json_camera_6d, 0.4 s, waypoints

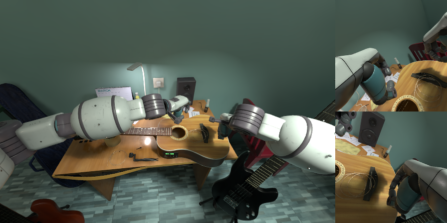R 270 116 630, -3 75 66, 36 -61 70, 0, tips 24 47 133, 28 68 135, 9 55 85. L 88 19 654, 29 54 79, -52 78 -34, 7, tips 24 -39 133, 27 -78 135, 9 -55 93. Base. Head -6 40. Camera 636, 0 -76 -64
{"right": {"position": [0.270, 0.116, 0.630], "rotation": [-0.933, -0.257, 0.253, 0.360, -0.614, 0.703], "gripper": 0.000, "thumb": [0.024, 0.047, 0.133], "index": [0.028, 0.068, 0.135], "middle": [0.009, 0.055, 0.085]}, "left": {"position": [0.088, 0.019, 0.654], "rotation": [0.801, 0.313, -0.510, -0.522, 0.783, -0.340], "gripper": 0.007, "thumb": [0.024, -0.039, 0.133], "index": [0.027, -0.078, 0.135], "middle": [0.009, -0.055, 0.093]}, "base": [0.000, 0.000, 0.000], "head": [-0.100, 0.700]}

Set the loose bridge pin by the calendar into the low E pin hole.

{"right": {"position": [0.255, 0.106, 0.632], "rotation": [-0.894, -0.448, -0.004, 0.293, -0.591, 0.752], "gripper": 0.000, "thumb": [0.024, 0.050, 0.132], "index": [0.028, 0.065, 0.134], "middle": [0.009, 0.055, 0.082]}, "left": {"position": [0.088, 0.019, 0.655], "rotation": [0.802, 0.313, -0.509, -0.522, 0.782, -0.340], "gripper": 0.007, "thumb": [0.024, -0.039, 0.133], "index": [0.027, -0.078, 0.136], "middle": [0.009, -0.055, 0.093]}, "base": [0.000, 0.000, 0.000], "head": [-0.101, 0.700]}
